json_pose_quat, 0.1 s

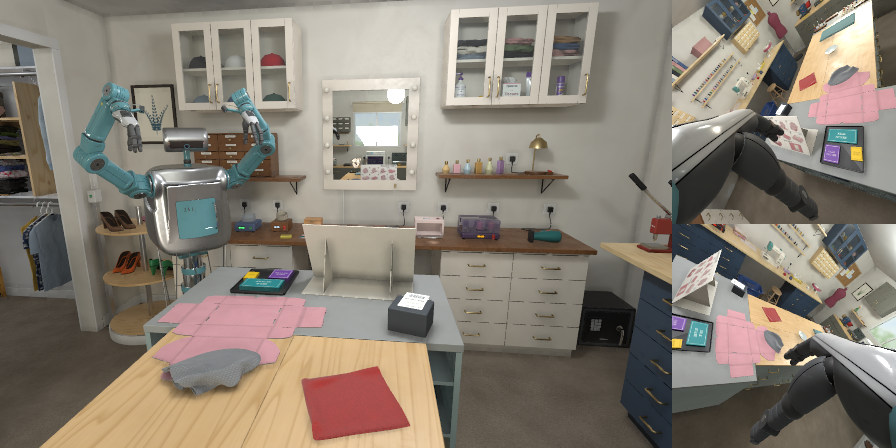R 462 -327 550, 0 0 -100, 100 0 0, 96, tips 15 -12 123, 21 106 124, 4 106 125. L 467 144 566, 0 0 -100, -100 0 0, 96, tips 15 12 123, 21 -106 124, 4 -106 125. Base. Camera 2004 -678 585, -74 63 -22, 65 76 -1
{"right": {"position": [0.462, -0.327, 0.550], "rotation": [0.000, -0.707, -0.707, 0.001], "gripper": 0.096, "thumb": [0.015, -0.012, 0.123], "index": [0.021, 0.106, 0.124], "middle": [0.004, 0.106, 0.125]}, "left": {"position": [0.467, 0.144, 0.566], "rotation": [0.001, 0.707, -0.707, 0.000], "gripper": 0.096, "thumb": [0.015, 0.012, 0.123], "index": [0.021, -0.106, 0.124], "middle": [0.004, -0.106, 0.125]}, "base": [0.000, 0.000, 0.000]}

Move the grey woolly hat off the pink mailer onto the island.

{"right": {"position": [0.463, -0.328, 0.550], "rotation": [0.001, -0.707, -0.707, 0.001]}, "left": {"rotation": [0.001, 0.708, -0.707, -0.001]}, "base": [0.009, -0.024, 0.021]}
